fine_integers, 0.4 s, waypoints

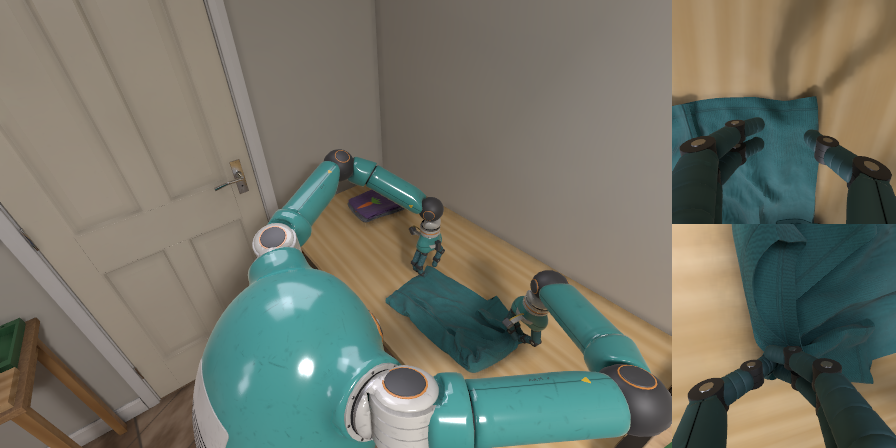R 553 -134 796, 5 20 -98, 11 97 21, 0, tips 0 -17 143, 12 -11 141, -12 -4 144. L 538 185 813, 0 0 -100, 100 2 0, 40, tips 0 29 145, 12 -28 146, -12 -28 147. Base. Camera -89 -435 1654, 36 72 -59, 84 -52 -12
55277,-13400,79586,1750,30770,3208,0,0,-1661,14280,1152,-1059,14106,-1152,-411,14408,53768,18464,81267,-22008,-22407,-68,4043,0,2940,14535,1152,-2793,14646,-1151,-2833,14666,0,0,0

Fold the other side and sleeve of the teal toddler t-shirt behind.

55272,-13410,79588,1744,30772,3211,0,0,565,13167,1152,-2069,13376,-1152,-2230,13292,53846,18738,80279,-22106,-22311,-68,4025,0,2918,14532,1152,-2793,14639,-1151,-2865,14700,-2,11,3
